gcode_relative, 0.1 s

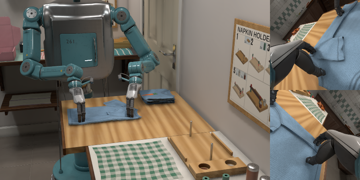R 506 13 17, 4 0 -100, 99 13 4, 60, tips 15 9 124, 21 84 126, 4 84 126. L 475 252 17, 4 -1 -100, -98 21 -4, 77, tips 15 -1 124, 21 -92 126, 4 -95 125. Base. Camera 2045 106 684, -94 10 -33, 11 99 -1

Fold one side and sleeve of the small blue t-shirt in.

T1 G91 G1 X1.6 Y-0.2 Z0.8 A0.0 B0.0 C0.0 S69.8
T1 M100 (thumb) 0.1 -1.6 0.9
T2 G91 G1 X0.9 Y0.5 Z-0.2 A0.0 B0.1 C0.7 S87.3
T2 M100 (middle) 0.0 2.4 0.7
